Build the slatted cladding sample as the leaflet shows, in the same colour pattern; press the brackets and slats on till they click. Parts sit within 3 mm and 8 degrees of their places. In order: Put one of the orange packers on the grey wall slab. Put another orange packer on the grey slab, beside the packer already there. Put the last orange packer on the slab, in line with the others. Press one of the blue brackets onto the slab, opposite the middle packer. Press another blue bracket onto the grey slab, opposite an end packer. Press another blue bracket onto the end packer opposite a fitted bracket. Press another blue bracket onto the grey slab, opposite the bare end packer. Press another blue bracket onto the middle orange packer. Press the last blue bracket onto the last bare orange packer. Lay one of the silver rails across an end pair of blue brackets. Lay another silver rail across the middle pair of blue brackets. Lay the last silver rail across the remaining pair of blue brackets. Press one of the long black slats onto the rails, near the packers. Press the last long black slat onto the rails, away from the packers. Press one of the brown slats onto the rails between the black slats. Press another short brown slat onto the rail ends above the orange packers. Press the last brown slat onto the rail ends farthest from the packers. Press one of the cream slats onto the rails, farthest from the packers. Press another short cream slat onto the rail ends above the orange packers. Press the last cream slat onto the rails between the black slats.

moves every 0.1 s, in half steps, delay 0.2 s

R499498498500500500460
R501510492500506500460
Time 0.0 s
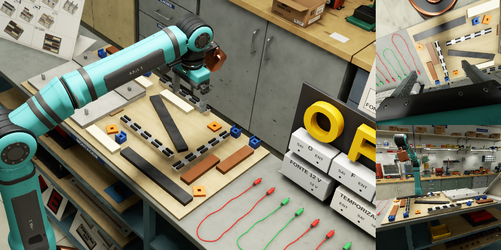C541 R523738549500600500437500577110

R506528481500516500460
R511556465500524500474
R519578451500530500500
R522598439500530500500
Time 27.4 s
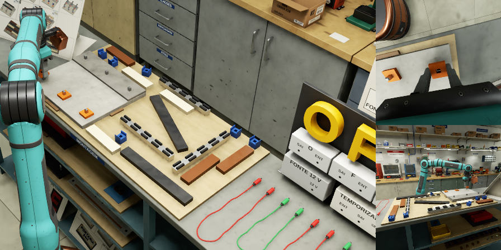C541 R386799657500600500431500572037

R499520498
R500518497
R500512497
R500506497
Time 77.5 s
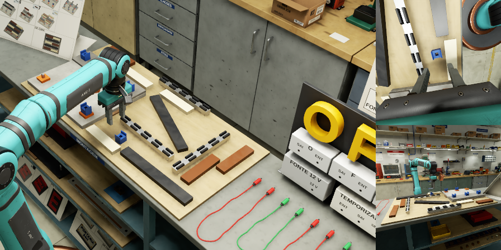C541 R466790579499600500433500426045

R504528495
hold
hold
hold
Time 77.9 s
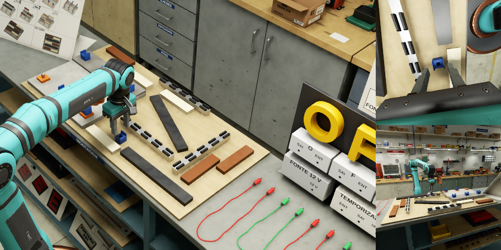C541 R468796578500600500433500425045

hold
hold
R498498501
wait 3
R499516498500502500500
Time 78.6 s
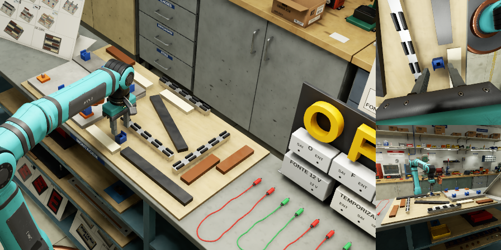C541 R468796578500600500433500425045

R498534497500504500500
R498544497
R499540498
R499524498
R499512498
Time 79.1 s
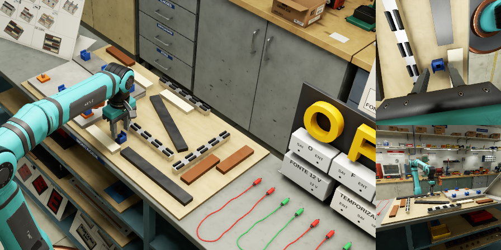C541 R468802578500600500432500426045

hold
R499498498502502499460
R499498498500502500460
R499498498500500500460
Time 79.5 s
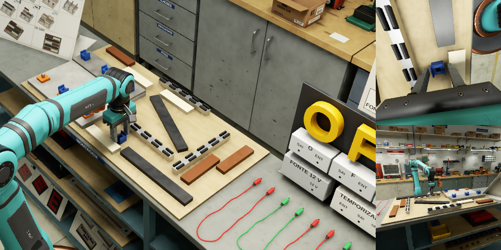C541 R468804578500600500432500427045

R499498498500500500490
R497494500500500500490
R496476501500508500490
R492452506500516500500
